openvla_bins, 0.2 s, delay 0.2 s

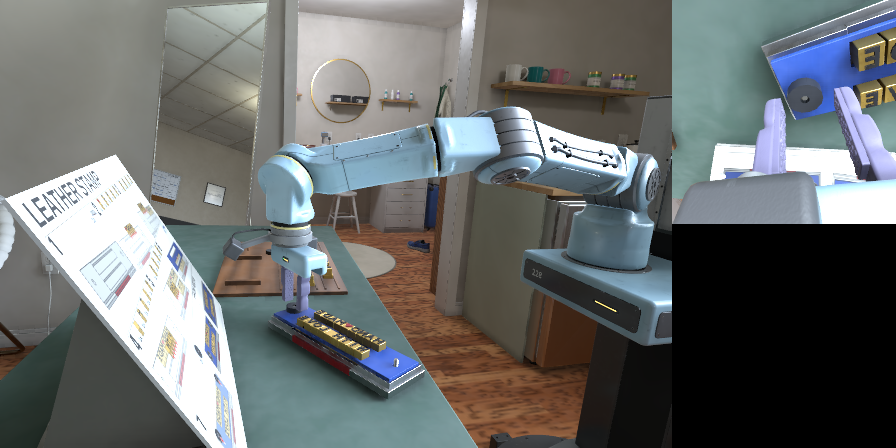R -77 115 693, -4 98 22, 59 20 -78, 35. Base. Camera 312, 4 -98 -21

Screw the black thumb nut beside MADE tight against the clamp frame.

126 129 122 131 43 108 123 128 128 128
